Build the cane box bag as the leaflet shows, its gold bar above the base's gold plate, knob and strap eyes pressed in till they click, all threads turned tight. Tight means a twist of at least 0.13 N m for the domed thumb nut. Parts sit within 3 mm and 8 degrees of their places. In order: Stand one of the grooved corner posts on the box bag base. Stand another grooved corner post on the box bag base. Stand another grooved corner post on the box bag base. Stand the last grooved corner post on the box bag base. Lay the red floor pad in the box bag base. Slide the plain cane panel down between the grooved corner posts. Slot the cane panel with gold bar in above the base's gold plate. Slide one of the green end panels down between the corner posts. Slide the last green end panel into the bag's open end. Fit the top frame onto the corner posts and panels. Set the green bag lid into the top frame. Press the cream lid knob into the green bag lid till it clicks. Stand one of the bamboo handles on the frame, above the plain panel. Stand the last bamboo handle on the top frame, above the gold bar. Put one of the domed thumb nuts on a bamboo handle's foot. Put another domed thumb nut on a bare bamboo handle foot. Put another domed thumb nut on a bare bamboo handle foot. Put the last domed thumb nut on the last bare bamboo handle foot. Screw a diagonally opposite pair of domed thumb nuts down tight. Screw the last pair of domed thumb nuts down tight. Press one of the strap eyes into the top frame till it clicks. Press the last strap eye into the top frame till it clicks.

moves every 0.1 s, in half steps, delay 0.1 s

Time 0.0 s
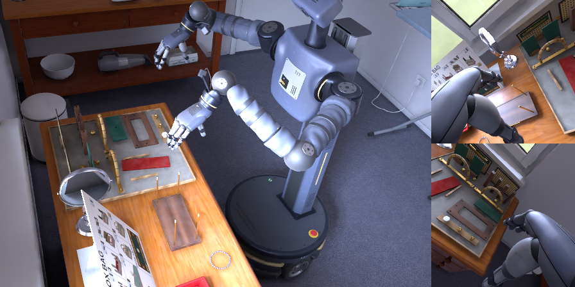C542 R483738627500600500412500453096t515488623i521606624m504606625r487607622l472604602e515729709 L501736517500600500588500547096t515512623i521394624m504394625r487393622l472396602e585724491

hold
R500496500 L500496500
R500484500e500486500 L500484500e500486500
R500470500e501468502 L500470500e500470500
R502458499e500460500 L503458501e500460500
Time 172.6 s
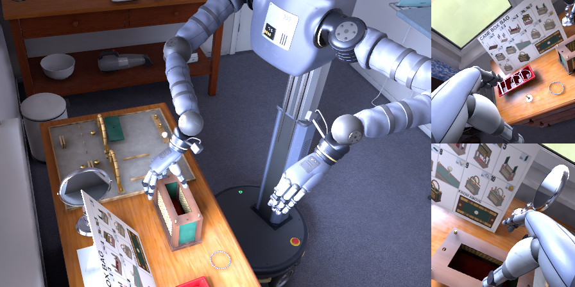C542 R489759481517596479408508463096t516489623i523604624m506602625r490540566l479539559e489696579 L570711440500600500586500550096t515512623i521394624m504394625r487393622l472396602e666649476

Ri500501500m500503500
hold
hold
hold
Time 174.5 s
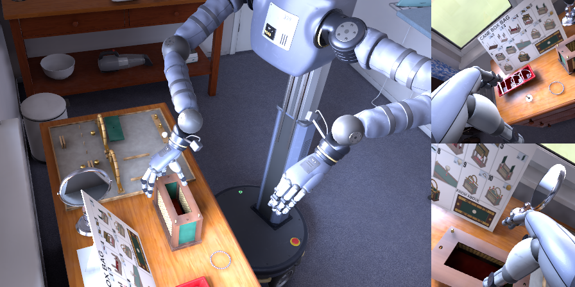C542 R487758487516596479407508463088t515496624i523598626m506601625r490540566l479539559e485696585 L570712439500600500586500550096t515512623i521394624m504394625r487393622l472396602e666649476

R460496595503500503500t500512500i500489500m500487500e448498583
R458500601505502502500t500501500i500499500m500498500e452492586
R460500600505502502500t500507500i500495500m500495500r500500499l500500499e459490587
R459504598505500502500t500501500i501500500m500499500r500500501l500500501e464490589
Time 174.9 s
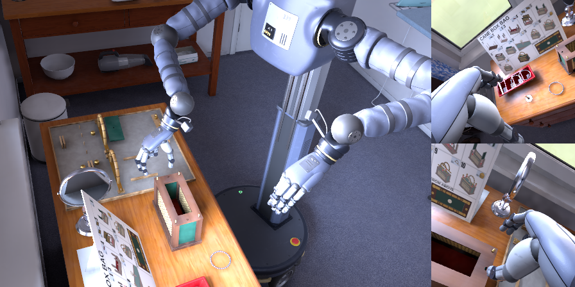C542 R478757508514597482407507464068t515507625i523588625m506591625r490540566l479539559e474695604 L570711440500600500586500550096t515512623i521394624m504394625r487393622l472396602e666649476

R459506598506500504500t500505500i500498500m500497500r500501500l501500500e471488589
R460508600506500504500t500499500i500499500m500497500r500500501l500500501e477486588
R457508599506500504500t500502500i500497500m500498500r500500499l500500499e480482587
R457510599506502504500t500506500i500495500m500496500r500500498l500500498e486480584
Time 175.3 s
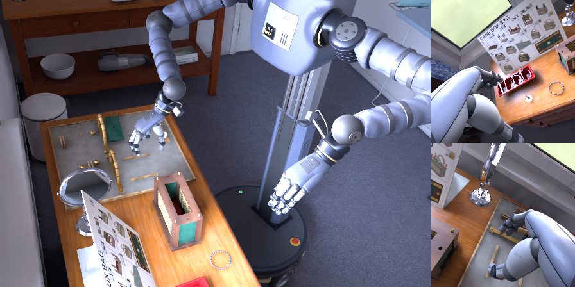C542 R469759530511598485407505464062t515510625i524586625m506587625r490540566l479539560e469692623 L570711440500600500586500550096t515512623i521394624m504394625r487393622l472396602e666649476

R457510599506502504500t500499500i500499500m500499500r499500500l501500500e490478585
R457512597508500503500i500501500r500500501l500500501e496476582
R458514596508500503500l500500501e500474581
R457514597506502504500e504474576
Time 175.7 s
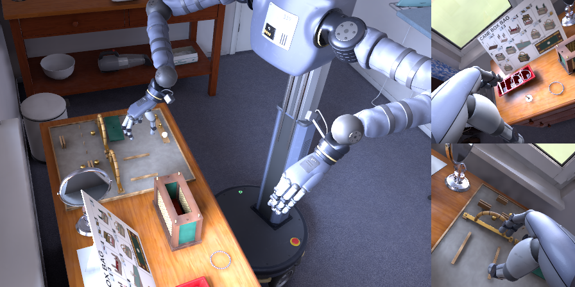C542 R460761552508599490406504465061t515509625i524585625m506586625r490540566l479539560e468687642 L570711440500600500586500550096t515512623i521394624m504394625r487393622l472396602e666649476

R457516597506502504500e508472575
R456520595506500504500e510472570
R456522595506500504500e512472564
R453526594506502504500e515478556
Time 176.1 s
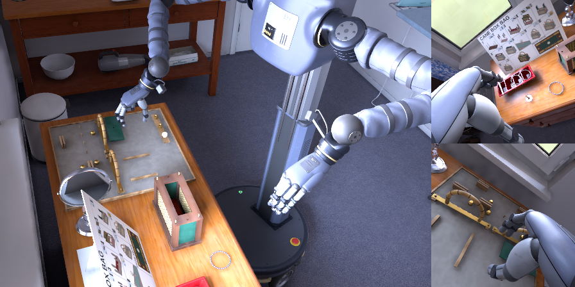C542 R450766573505600495406503466061t515509625i524585625m506586625r490540566l479539560e470681657 L570711440500600500586500550096t515512623i521394624m504394625r488393622l472396602e666649476

R452530590504502505500e514476548
R450538587504502505500
R451548580506500504500
R457566551506500504500
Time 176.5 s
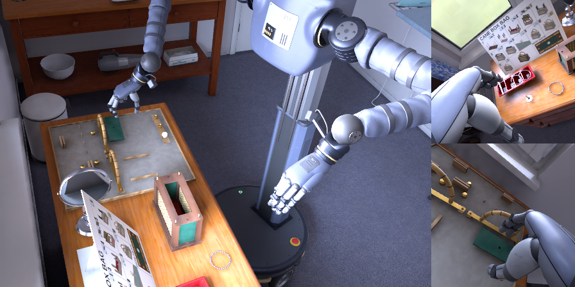C542 R439774592502600498406501467061t515509625i524585625m506586625r490540566l479539560e473678665 L570711440500600500586500550096t515512623i521394624m504394625r487393622l472396602e666649476

R465578519
R481572491
R494554476
R500530480
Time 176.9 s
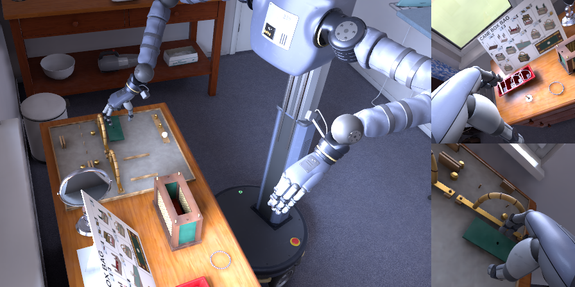C542 R434789592501600500406501467061t515509625i524585625m506586625r490540566l479539560e474687659 L570711440500600500586500550096t515512623i521394624m504394625r487393622l472396602e666649476

hold
hold
hold
hold
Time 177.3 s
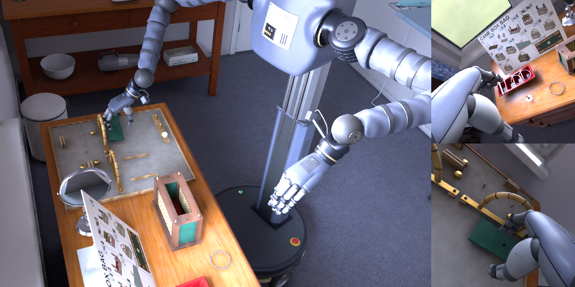C542 R434790592501600500406500467061t515509625i524585625m506586625r490540566l479539560e474688658 L570711440500600500586500550096t515512623i521394624m504394625r487393622l472396602e666649476

hold
R492508497
R484516494501502502500
R482516493
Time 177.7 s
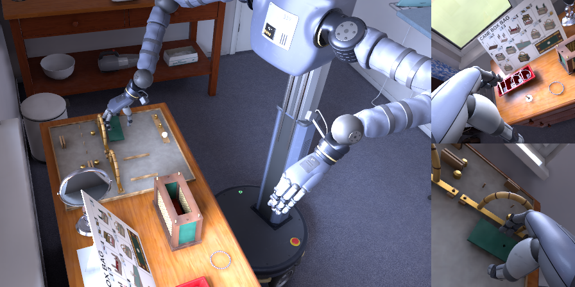C542 R433792591500600500405500468061t515509625i524585625m506586625r490540566l479539560e474689656 L570711440500600500586500550096t515512623i521394624m504394625r487393622l472396602e666649476

R484512494500500500500
R489512496
R497512499
R500510500
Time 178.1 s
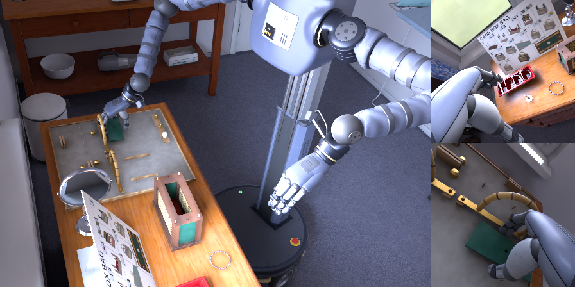C542 R430795590500600500405500468061t515509625i524585625m506586625r490540566l479539560e474691653 L570711440500600500586500550096t515512623i521394624m504394625r487393622l472396602e666649476

R500508500
R500506500
hold
hold
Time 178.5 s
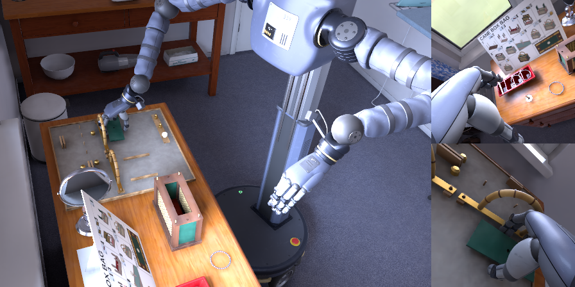C542 R430796590500600500405500468061t515509625i524585625m506585625r490540566l479539560e474692653 L570711440500600500586500550096t515512623i521394624m504394625r488393622l472396602e666649476

Rt500503499i500496500m500496500
Rt500504499i500495500m500495500
Rt500505500i500495500m500495500
Rt500505500i500495500m500495500
Rt500501500i500499500m500500501
Rt500505500i500498500m500498500r500500499l500500499
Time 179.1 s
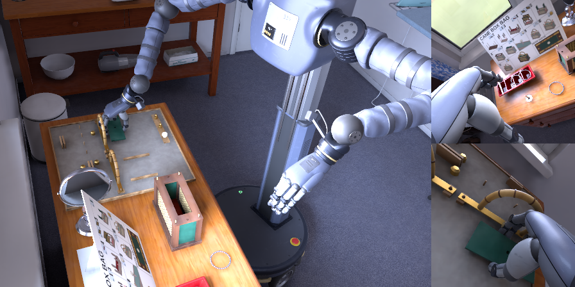C542 R430796590500600500405500468054t515512624i524580625m506581626r490540566l479539559e474692653 L570711440500600500586500550096t515512623i521394624m504394625r487393622l472396602e666649476

Rt500510499i499496500m500496499r500500497l501500497
Rt500511500
Rt501511499i499494499m500494499r500500497l501501497
Rr500500497
Rr500500497l500500498
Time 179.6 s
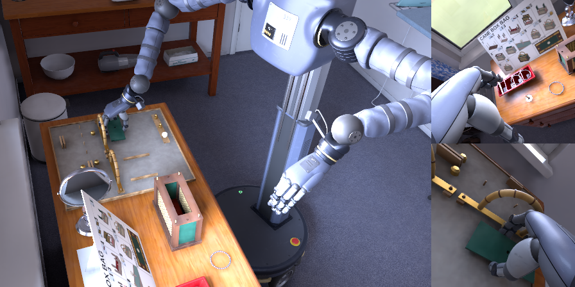C542 R430796590500600500405500468052t515513624i523580625m506580625r490540562l479540556e474692653 L570711440500600500586500550096t515512623i521394624m504394625r487393622l472396602e666649476

Rr500500497l500500498
hold
R503496501i500495500r500501497l500501498e495492498
R512484503
R522466506
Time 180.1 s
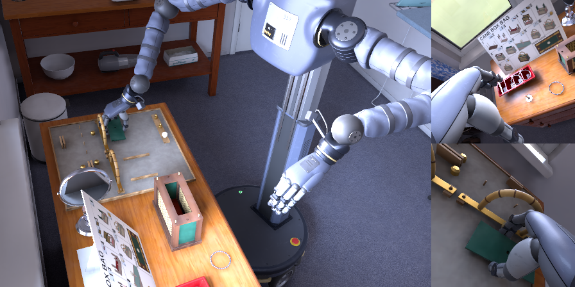C542 R431795590500600500405500468052t515513624i524580625m506580625r490541558l479541553e473690653 L570711440500600500586500550096t515512623i521394624m504394625r487393622l472396602e666649476

R530444500t500511499r499501499l500501498
R535428485
R539428459
R542436436r500502499
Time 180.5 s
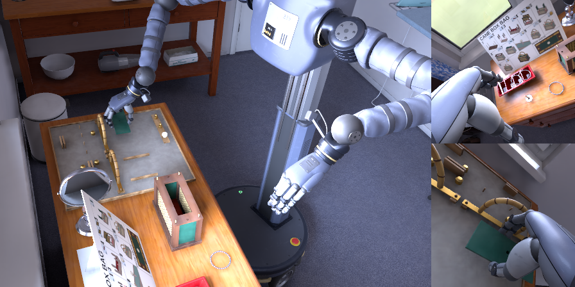C542 R437783588500600500405500468052t515513624i524580625m506580625r490542557l478542551e473684659 L570711440500600500586500550096t515512623i521394624m504394625r487393622l472396602e666649476

R544448420e485500465
R548458414502498499500e483508451
R549464412e486516443
R551468411e490520437
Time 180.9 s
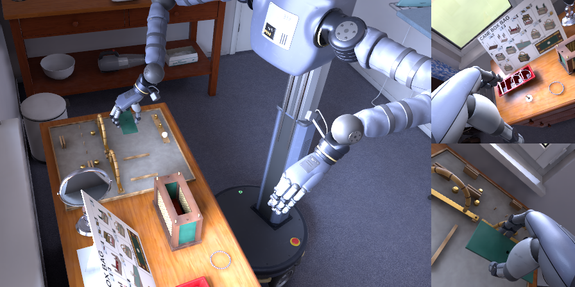C542 R447772571500600500406500467052t515513624i524580625m506580625r490543556l478542551e470686649 L570712440500600500586500550096t515512623i521394624m504394625r487393622l472396602e666649476

R551472411499498498500e492522431
R551474411e496522425
R550476409e500522419
R552478408e505522415
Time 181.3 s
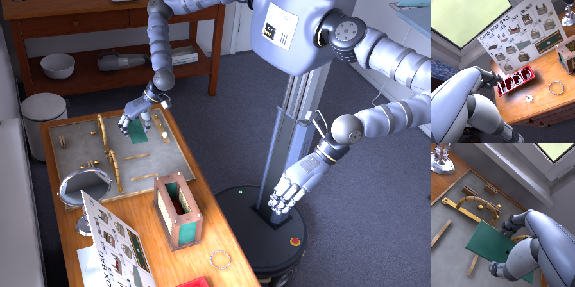C542 R458765551501600500406501466052t515513624i524580625m506580625r490543556l478542551e469691633 L570711440500600500586500550096t515512623i521394624m504394625r487393622l472396602e666649476

R553482410500498500500e509520414
R550480409e514518411
R550482409e520514409
R553484410e525512407
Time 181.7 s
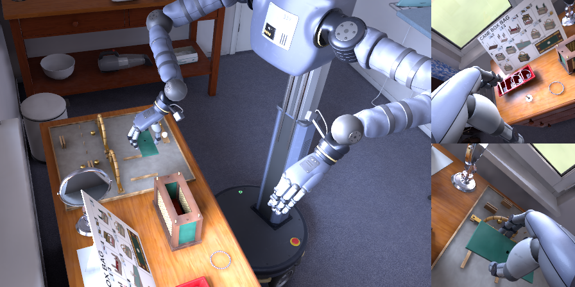C542 R470761531501600500406501465052t515513624i524580625m506580625r490543556l478542551e472695614 L570711440500600500586500550096t515512623i521394624m504394625r487393622l472396602e666649476

R553486410500498500500e531508409
R552488408e537506408
R552490408e543504408
R552492408e548500410
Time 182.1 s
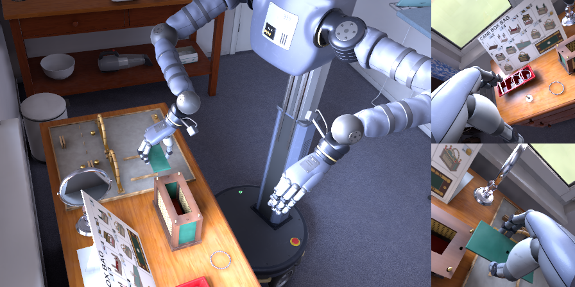C542 R481759511501600501406501465052t515513624i524580625m506580625r490543556l478542551e480696593 L570711440500600500586500550096t515512623i521394624m504394625r487393622l472396602e666649476

R552492408e556496413
R553496410498498501500e562494417
R552504413e570494420
R547512421e575494427
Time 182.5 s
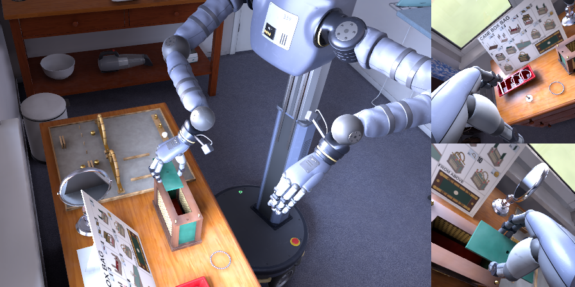C542 R492758491501600500407501464052t515513624i524580625m506580625r490543556l478542551e493695574 L570711440500600500586500550096t515512623i521394624m504394625r487393622l472396602e666649476

R534518442
R520522465
R507516486
hold
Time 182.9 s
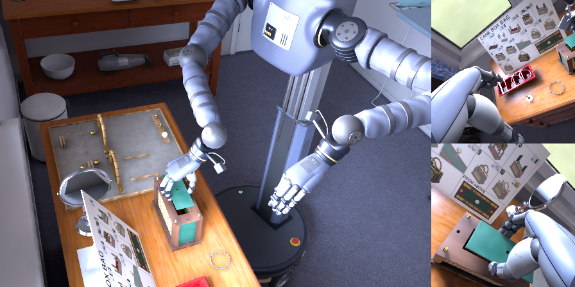C542 R499762480501600500407501464052t515513624i524580625m506580625r490543556l478542551e504695566 L570712439500600500586500550096t515512623i521394624m504394625r487393622l472396602e666649476

R497502503
hold
hold
hold
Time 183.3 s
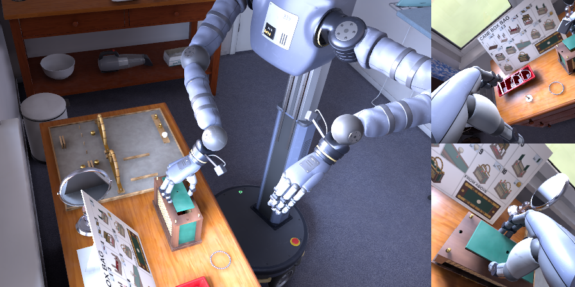C542 R499762480501600500407501464052t515513624i524580625m506580625r490543556l478542551e504695566 L570711440500600500586500550096t515512623i521394624m504394625r487393622l472396602e666649476

R500508500503500501500
R500516500
R502520499503500501500
R500518500
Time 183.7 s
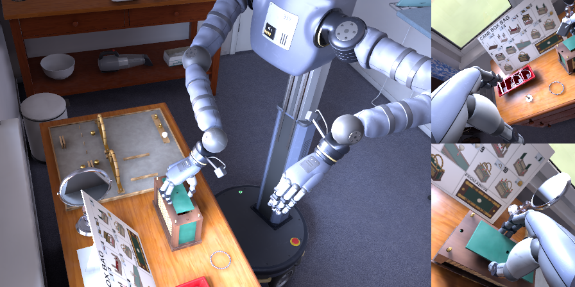C542 R499765480500600501407501464052t515513624i524580625m506580625r490543556l478542551e506695565 L570711440500600500586500550096t515512623i521394624m504394625r487393622l472396602e666649476

R500512500
hold
hold
hold
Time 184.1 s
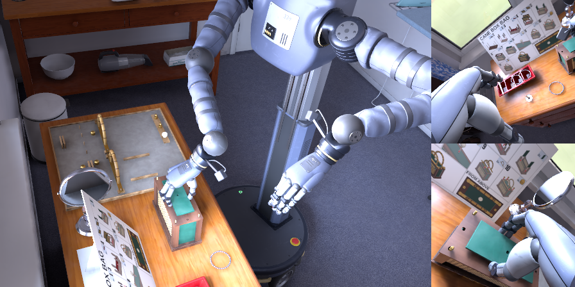C542 R499766480500600501407500464052t515513624i524580625m506580625r490543556l478542551e507696565 L570711440500600500586500550096t515512623i521394624m504394625r487393622l472396602e666649476

R499500498500500500500
hold
hold
hold
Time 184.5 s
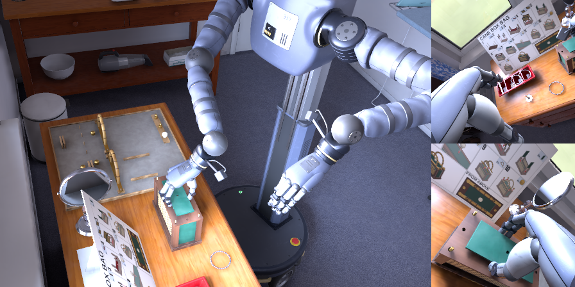C542 R499766479499600501407500464052t515513624i524580625m506580625r490543556l478542551e507696565 L570711440500600500586500550096t515512623i521394624m504394625r487393622l472396602e666649476

Rt501509499m500495499
Rt501504500i500498500m500498500
Rt500499500i500501500m500501500
Rt500498500i500502500m500502500
Rt500497500i500503500m500503500
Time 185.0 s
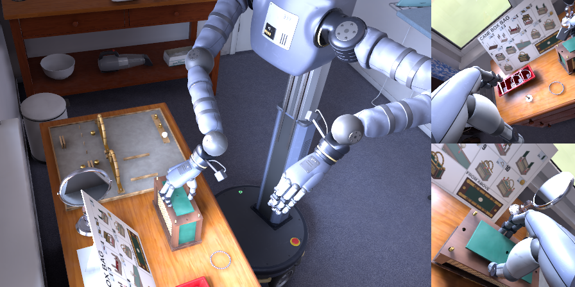C542 R499766479499600501407500464055t515511624i524581625m506581625r490543556l478542551e507696565 L570711440500600500586500550096t515512623i521394624m504394625r487393622l472396602e666649476

Rt500497500i500504500m500504500
Rt500493500i500509500m500509500r500498503l500499503
Ri500509500m500509500r500497504
Ri500504500r500498506l501498506
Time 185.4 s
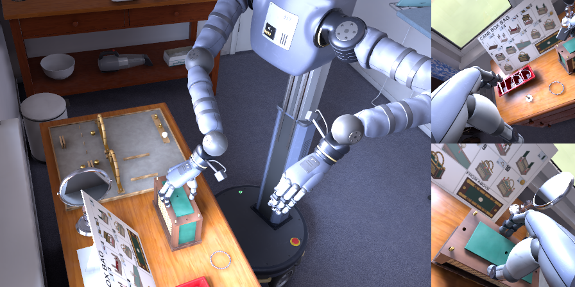C542 R499766479499600501407500464069t515505625i524590626m506589625r490541559l478541553e507696565 L570711440500600500586500550096t515512623i521394624m504394625r487393622l472396602e666649476

Rt500499500m500504500r500500504l500499504
Rm500502500r500500503l500500503
R499494503i500499500m500501500r500500502l500500502
R501484502502500499500r500500502
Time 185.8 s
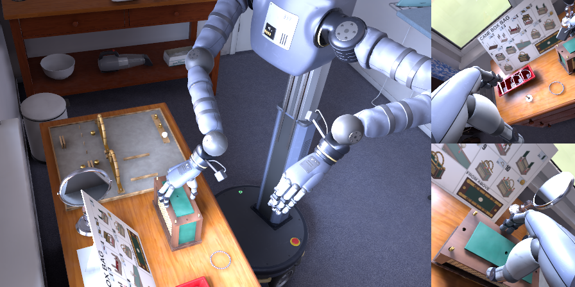C542 R499766479499600501407500464072t515504624i524590625m506592625r490541563l478540557e507696565 L570711440500600500586500550096t515512623i521394624m504394625r487393622l472396602e666649476

R501472502m500498500r500500502
R500466500m500497500r500500502l501500501
R498476501
hold
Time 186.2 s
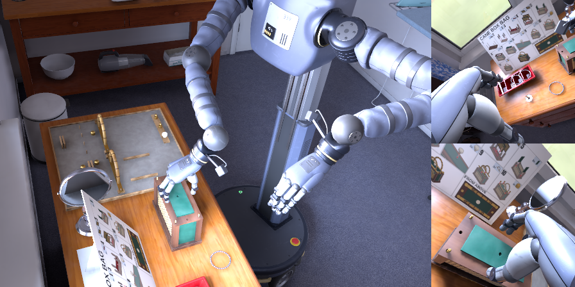C542 R499760480500600502407500464071t515504624i524589625m506590625r490541566l479540559e504694565 L570711440500600500586500550096t515512623i521394624m504394625r487393622l472396602e666649476

Rl500499501
hold
R501500502t500502500i500498500m500497500
R496488517t500510500i500490500m500489500
R492474538t500512500i500488500m500488500
R485480567t500511500i500488500m500488500
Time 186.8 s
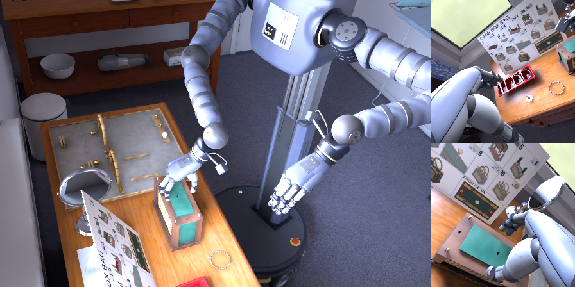C542 R498758482500600502407500464058t515510625i524583626m506582625r490541566l479539560e500695569 L570712440500600500586500550096t515512623i521394624m504394625r487393622l472396602e666649476

R482496590t500510500m500495500e428514576
R479508603t500507500i500495500m500495500e431516584
R479516604499498498500t500503500i500496500m500496500e441516586
R480522602i500498500m500499500
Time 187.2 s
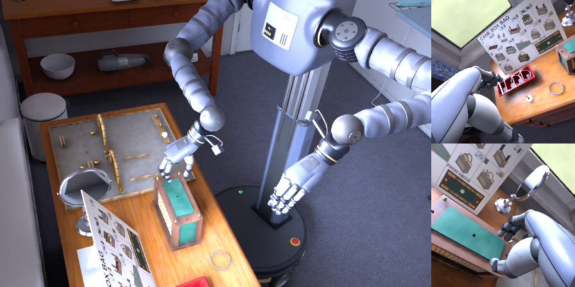C542 R495758501500600501407500464037t515521625i524573626m506573625r490541566l479539560e485698586 L570711440500600500586500550096t515512623i521394624m504394625r487393622l472396602e666649476

R482524601t500505499i500496499m500497499r500500499l500501499
R482526601t500501500i500499500m500499500r500499500l500501500
R480526600e468504588
R480528600500500500500r500500501e472498588
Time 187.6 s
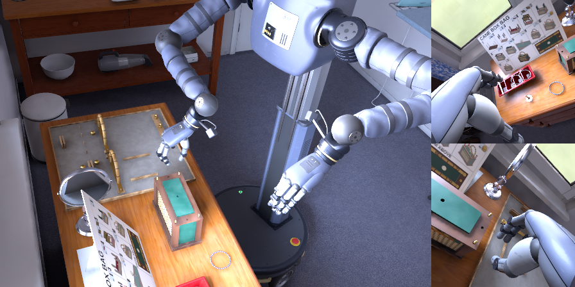C542 R491763523500600501407500463032t515523624i524570625m506571625r490540566l478539559e477701606 L570711440500600500586500550096t515512623i521394624m504394625r487393622l472396602e666649476

R482530599e478496590
R481530597e484494590
R481532597500498500500e488492590
R483532598e491488591
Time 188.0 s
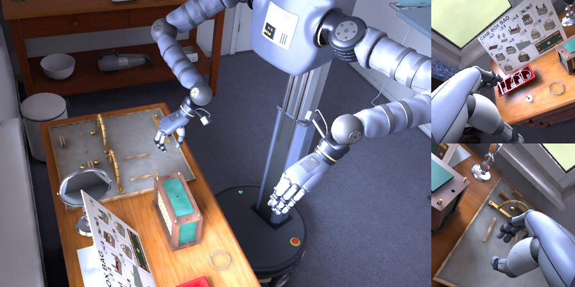C542 R487769545500600501407500463033t515523625i524570626m506571625r490540566l478540560e474699626 L570711440500600500586500550096t515512623i521394624m504394625r487393622l472396602e666649476

R483534598e496486587
R481536597e501482584
R480536596e504478581
R482538595e506478576
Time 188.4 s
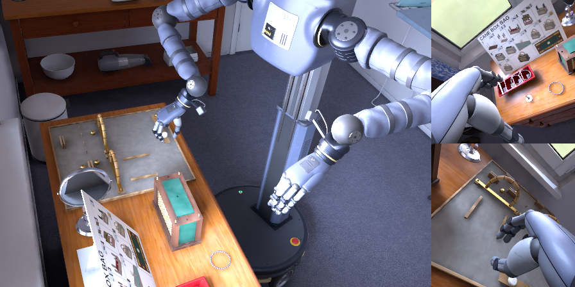C542 R483777566500600501408500462033t515523625i524570626m506571625r490540566l478540560e474695645 L570711440500600500586500550096t515512623i521394624m504394625r487393622l472396602e666649476

R484540590e509480568
R486540574e510486550
R490536554e510494533
R496524530500500500500e505498517
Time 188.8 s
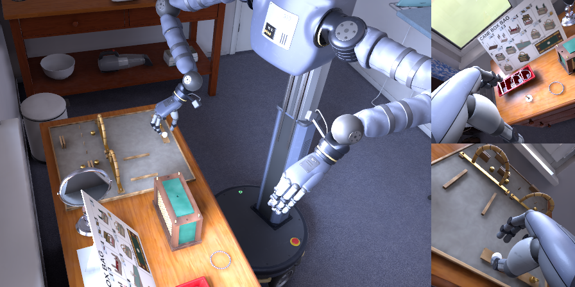C542 R479785584500600500408500462033t515522625i524570626m506571625r490540566l478540560e476693656 L570711440500600500586500550096t515512623i521394624m504394625r487393622l472396602e666649476

R498508510
hold
hold
hold
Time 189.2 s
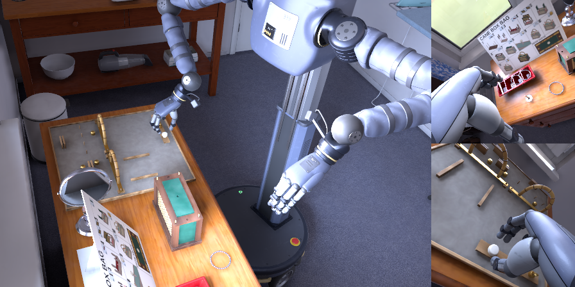C542 R479787587500600500408500462033t515522625i524570626m506571625r490540566l478540560e476692657 L570711440500600500586500550096t515512623i521394624m504394625r487393622l472396602e666649476

R500500500
R500506500
R500518500
R500526500
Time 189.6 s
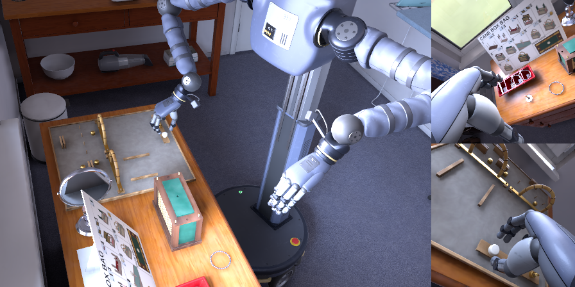C542 R479789586500600500408500462033t515522625i524570626m506571625r490540566l478540560e477693656 L570711440500600500586500550096t515512623i521394624m504394625r487393622l472396602e666649476

R500526500
R500520500
R500510500
hold
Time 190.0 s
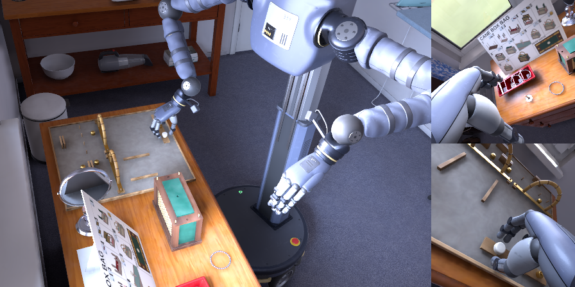C542 R479793586500600500408500462033t515522625i524570626m506571625r490540566l478540560e477696655 L570711440500600500586500550096t515512623i521394624m504394625r487393622l472396602e666649476

hold
Rt500503500i500497500m500497500
Rt500506500i500494500m500495500
Rm500495500
Rt500505500i500494500m500495500
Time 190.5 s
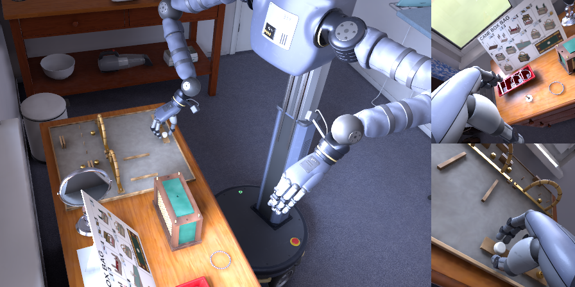C542 R479793586500600500408500462024t515527625i524565626m506566625r490540566l478540560e477696655 L570711440500600500586500550096t515512623i521394624m504394625r487393622l472396602e666649476

Rt500505500i500494500m500495500
Rt500505500i500494500m500495500
Rt500505500i500494500m500495500
Rt500502499i500498499m500499499
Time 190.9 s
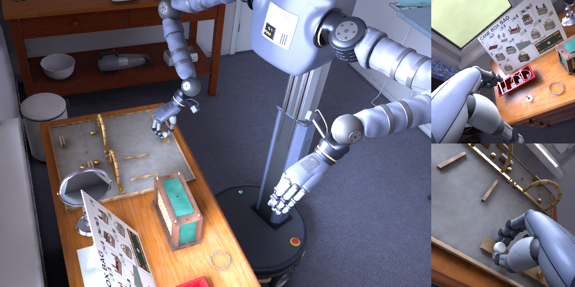C542 R479793586500600500408500462015t515530625i524560626m506561626r490540566l478540560e477696655 L570711440500600500586500550096t515512623i521394624m504394625r487393622l472396602e666649476

Rt500507498i499497499m500498499r500500499l501500499
Rt501512496i499495498m500496498r500500497l501500497
Rt501513496i499494498m500495498
Ri499493498r500500497l500500497
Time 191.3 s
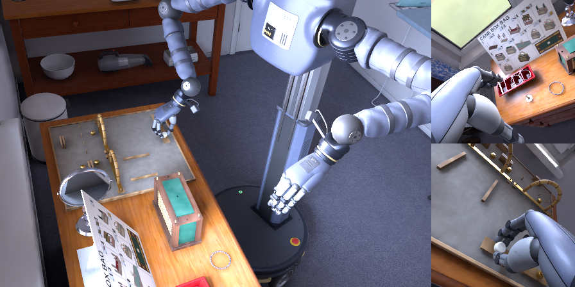C542 R479793586500600500408500462014t515532624i524560626m507562625r490540564l479540557e477696655 L570711440500600500586500550096t515512623i521394624m504394625r487393622l472396602e666649476

Rm499494498r500500497
Rt502512497r500500497l500500498
Rr500500497l501501498
hold
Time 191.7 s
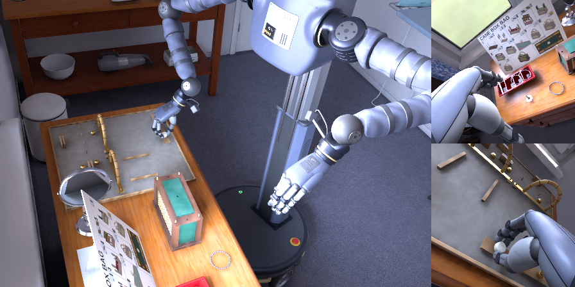C542 R479793586500600500408500462013t515532624i525560626m506561625r490540560l479540555e477696655 L570711440500600500586500550096t515512623i521394624m504394625r487393622l472396602e666649476

R501484497r500501497l500501498
R502464490
R506450463e486488487
R512444432m500494497r499501498l500501498e483500461
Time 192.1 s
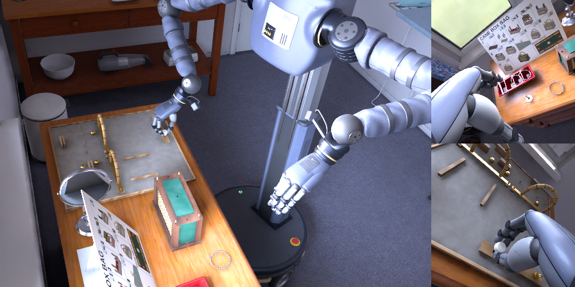C542 R480787583500600500408500462013t515532624i525560626m506561626r490541558l479541553e476694654 L570711440500600500586500550096t515512623i521394624m504394625r487393622l472396602e666649476

R516446410e486510441
R517450403500500500500e488516431
R518452401r500502499e491516423
R518454401e495516417
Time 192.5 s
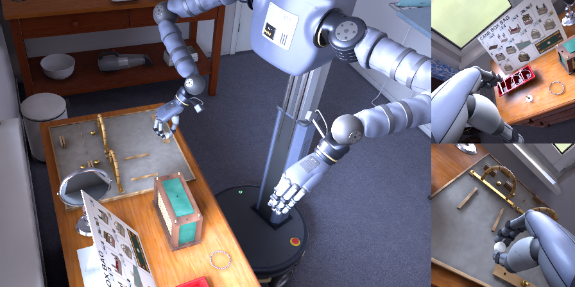C542 R483775563500600500408500462013t515532624i525559626m506561625r490542556l478542551e473697640 L570711440500600500586500550096t515512623i521394624m504394625r487393622l472396602e666649476

R518456401e499512411
R518458401e503510410
R520458398e506508408
R519460396e513504408
